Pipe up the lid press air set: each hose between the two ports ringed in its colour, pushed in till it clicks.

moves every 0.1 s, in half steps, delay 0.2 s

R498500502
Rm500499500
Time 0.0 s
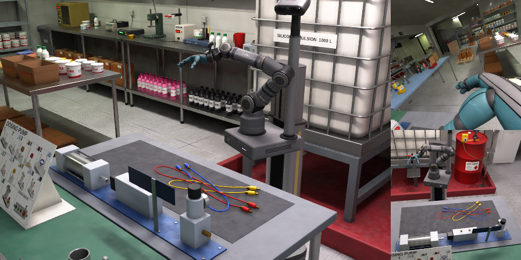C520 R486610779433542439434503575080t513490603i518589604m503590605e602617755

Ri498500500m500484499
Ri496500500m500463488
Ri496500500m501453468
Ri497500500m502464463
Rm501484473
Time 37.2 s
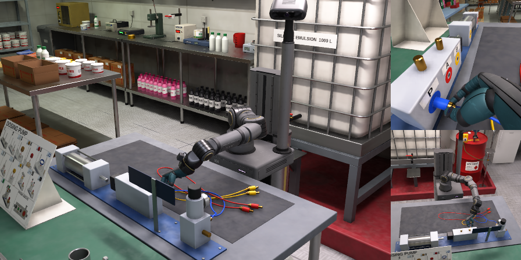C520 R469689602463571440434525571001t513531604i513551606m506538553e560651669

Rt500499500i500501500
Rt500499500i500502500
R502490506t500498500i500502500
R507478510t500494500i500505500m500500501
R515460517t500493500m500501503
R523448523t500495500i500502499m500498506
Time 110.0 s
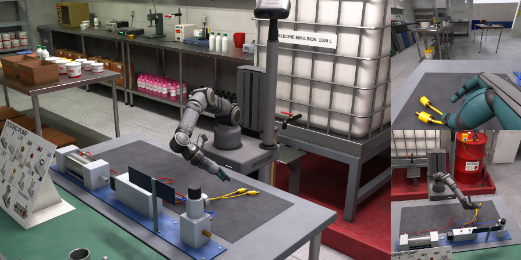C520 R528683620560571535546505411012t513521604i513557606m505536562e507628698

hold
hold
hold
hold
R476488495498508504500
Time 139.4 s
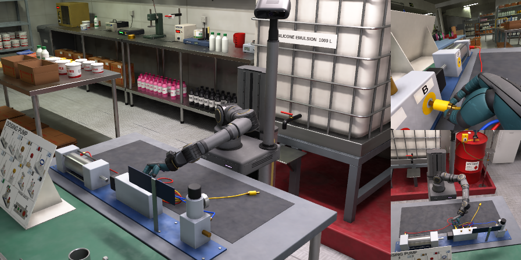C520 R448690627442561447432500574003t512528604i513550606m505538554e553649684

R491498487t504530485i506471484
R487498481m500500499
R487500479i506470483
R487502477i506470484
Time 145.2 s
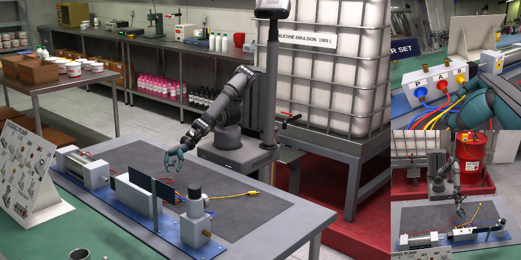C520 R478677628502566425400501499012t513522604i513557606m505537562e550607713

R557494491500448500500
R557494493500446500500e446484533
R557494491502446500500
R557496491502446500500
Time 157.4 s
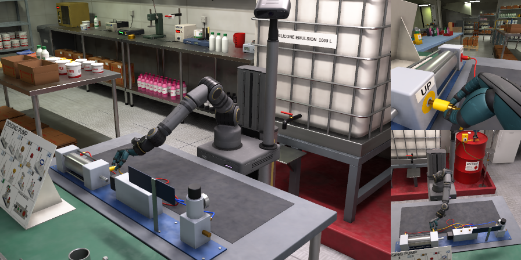C520 R414689661447570452433500574003t512528604i513550606m505538554e514618702

R491500483t504530484i506471483
R489502477t505530485i507470483
R489502475
R491502475
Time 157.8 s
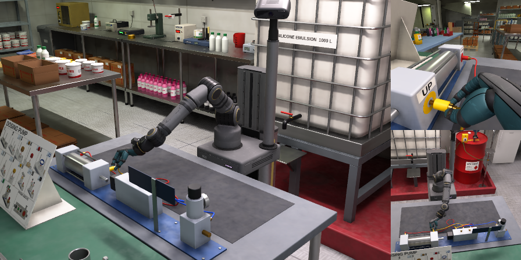C520 R414689660447570453433500574001t512530604i513550605m505538553e513619702

R490502473
R490502471
R490504471
R493502478498496500500
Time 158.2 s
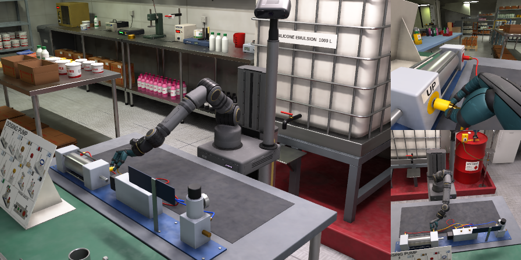C520 R413689659447571453434500575001t512530604i513550605m505538553e512620701

R495502482
R499502490
R500502498
R502500504
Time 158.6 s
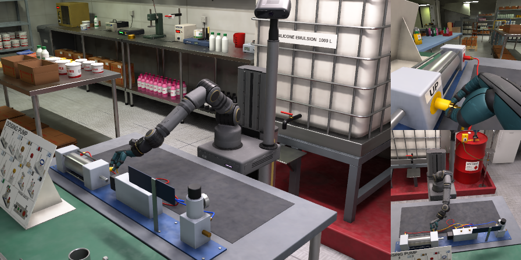C520 R413689658447571453434500575001t512531603i513551606m505538553e511621701

R502500506
hold
hold
Rt502522490i505474488m500500499
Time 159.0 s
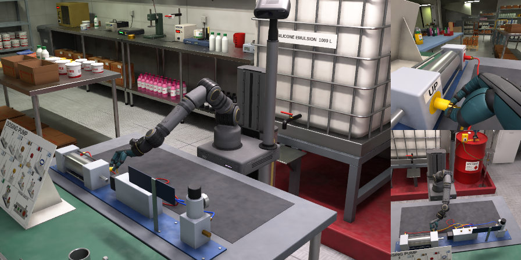C520 R413689658447570452433500574001t513531604i513551606m505538553e512620702

Rt502523489i505474487
Rt503526487i506471485
Rt503529485i506469483
R500498502t501516494i503483493
R498498502t500499500i500501500
R502492504
R507480510t500499500i499502500
R519460521500498500500t500499500e525468520
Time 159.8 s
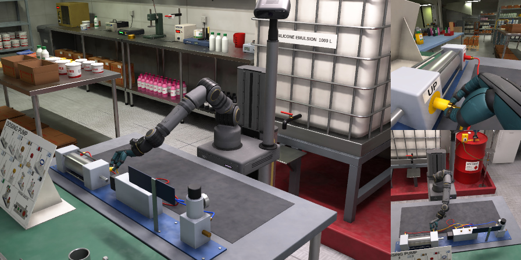C520 R413690658448570452433500574002t513530604i514551606m506538552e512619702

R530440534500494500500t500498500i500502500
R545426549500488500500t500494500i500505500m500498503
R558422562500478500500t500494500m500499506
R568426572500472500500
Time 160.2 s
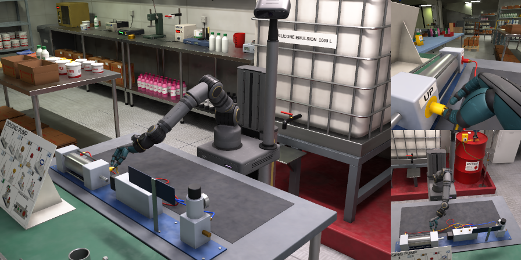C520 R415685661448570452432500573005t513528604i513553606m506538552e515615704

R575434579500468500500i500501499m500500505
R571446577500472498500m500500505
R564458566500476498500
R547472549500484498500
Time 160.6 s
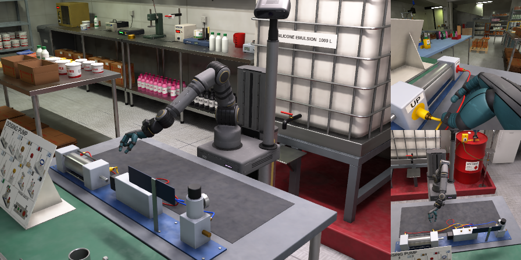C520 R425673671454570445423499564012t513522604i513558606m506537558e524603719

R528484530
hold
hold
hold
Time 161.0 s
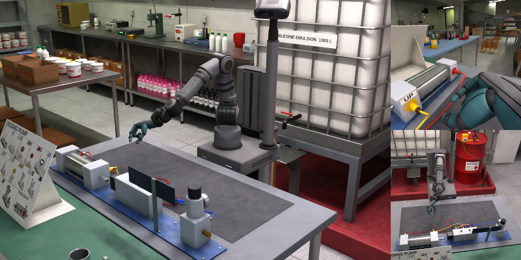C520 R434667679460570441417500555012t513522604i513558605m506536562e528597736

hold
hold
hold
hold
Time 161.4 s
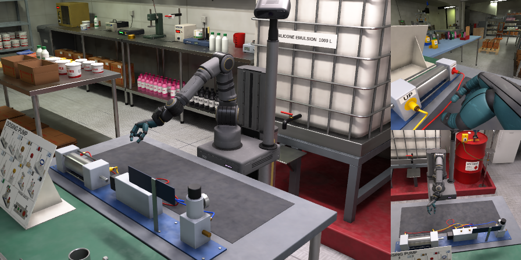C520 R434667680461570441417500555012t513522604i513558605m506537562e529597737

R498500498
hold
hold
hold
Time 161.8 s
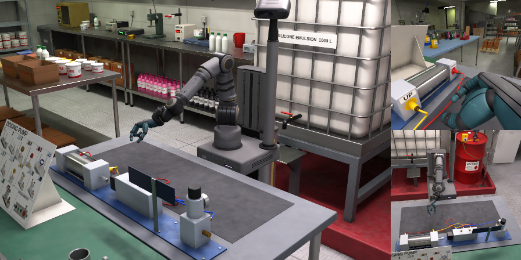C520 R434667680461570441417500555012t513522604i513558605m506537562e529597737

done
